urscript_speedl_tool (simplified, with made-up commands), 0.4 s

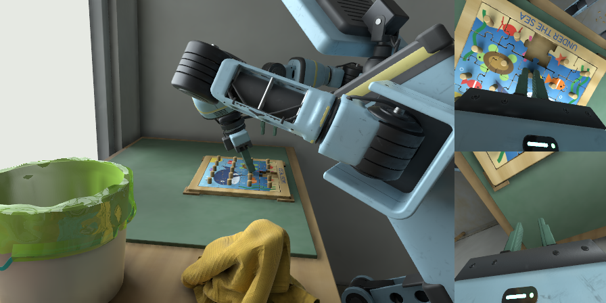R 161 248 1204, 0 100 1, -96 0 28, 33. L 82 306 959, 41 91 6, 15 0 -99, 11. Base. Camera 348, 1 26 96, 100 -4 0

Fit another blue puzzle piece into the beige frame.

right: speedl(in_tool([0.000, 0.000, 0.000, 0.00, 0.00, 0.00]), a=5)
right: rq_move(180)
left: speedl(in_tool([0.000, 0.000, 0.001, -0.01, 0.00, 0.00]), a=5)
left: rq_move(180)
set_base([0.000, 0.000, 0.000])
